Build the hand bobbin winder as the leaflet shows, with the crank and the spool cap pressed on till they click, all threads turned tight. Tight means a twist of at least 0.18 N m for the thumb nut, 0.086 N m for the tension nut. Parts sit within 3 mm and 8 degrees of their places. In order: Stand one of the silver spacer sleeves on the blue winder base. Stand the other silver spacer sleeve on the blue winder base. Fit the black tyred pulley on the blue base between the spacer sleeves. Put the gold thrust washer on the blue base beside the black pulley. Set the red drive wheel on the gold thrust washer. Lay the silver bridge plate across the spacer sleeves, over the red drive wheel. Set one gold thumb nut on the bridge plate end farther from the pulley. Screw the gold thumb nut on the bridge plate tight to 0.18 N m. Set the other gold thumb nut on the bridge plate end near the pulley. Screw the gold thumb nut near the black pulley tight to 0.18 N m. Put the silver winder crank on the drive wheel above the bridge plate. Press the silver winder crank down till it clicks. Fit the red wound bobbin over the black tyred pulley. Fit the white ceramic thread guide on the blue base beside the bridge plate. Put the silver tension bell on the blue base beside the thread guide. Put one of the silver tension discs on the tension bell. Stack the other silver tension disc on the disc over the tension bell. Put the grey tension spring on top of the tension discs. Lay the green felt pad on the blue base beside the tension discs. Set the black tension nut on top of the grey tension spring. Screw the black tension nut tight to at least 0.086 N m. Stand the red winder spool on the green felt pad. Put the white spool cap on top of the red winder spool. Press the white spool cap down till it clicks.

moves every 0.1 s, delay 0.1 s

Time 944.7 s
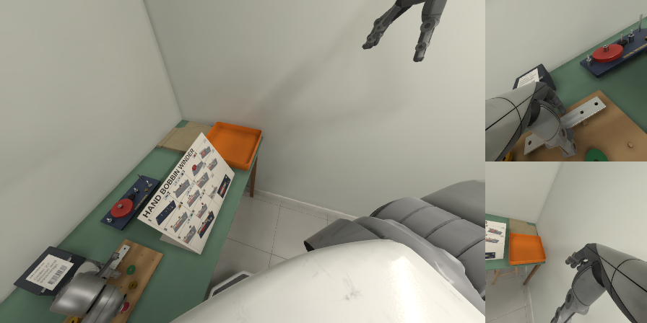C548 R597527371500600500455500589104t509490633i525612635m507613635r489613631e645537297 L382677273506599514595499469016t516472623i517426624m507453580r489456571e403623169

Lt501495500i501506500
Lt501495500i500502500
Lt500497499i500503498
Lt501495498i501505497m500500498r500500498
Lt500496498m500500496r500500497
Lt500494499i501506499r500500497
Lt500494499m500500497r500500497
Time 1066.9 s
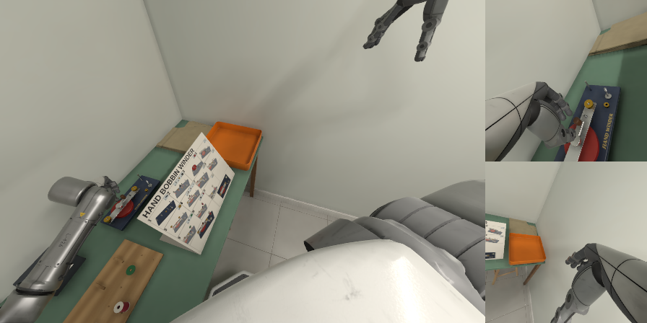C548 R598527371500600500455500589104t509490633i525612635m507613635r489613631e645537296 L367653336501600501561501421024t515470634i525429635m507429636r489457571e384617227

L496501490499466501500
L497503490499467501500
L498506491499470501500
L498513494499481501500e513504513
L499518497e505502504
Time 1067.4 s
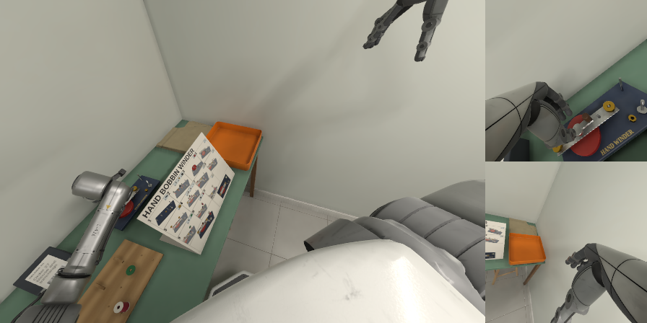C548 R597527371500600500455500589104t509490633i525612635m507613635r489613631e645537296 L366655331500600501595500468024t515470634i525429635m507429636r489457571e396625235

L500517498499499500500
L500512499
L500506499
L500501499
hold
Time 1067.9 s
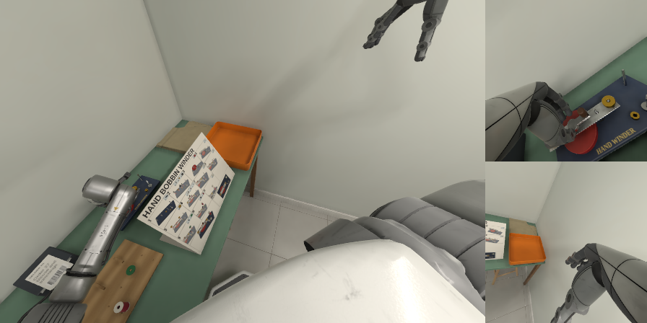C548 R597527371500600500455500589104t509490633i525612635m507613635r489613631e645537296 L366662331500600500595500470024t515470634i525429635m507429636r489457571e398626236

hold
Lt500498500i500501500m500502500
Lt501495500i500504500m500505500
Li500504500m500505500
Lt501496500i500505500m500506500
Lt501496500i500505500m500506500
Lt501496500i500505500m500506500
